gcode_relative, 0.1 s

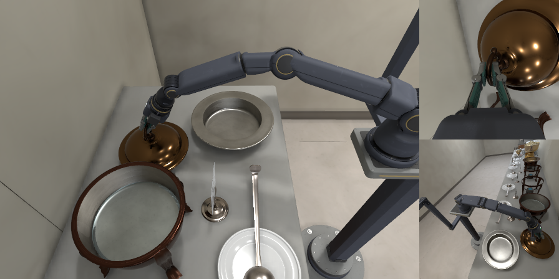R 826 -127 134, 55 -11 -83, -83 4 -56, 11. Camera 550 467 773, 7 -64 -76, -100 -5 -5

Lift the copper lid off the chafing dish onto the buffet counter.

G91 G1 X-0.2 Y0.0 Z-0.4 A0.0 B0.0 C0.0 S0.1
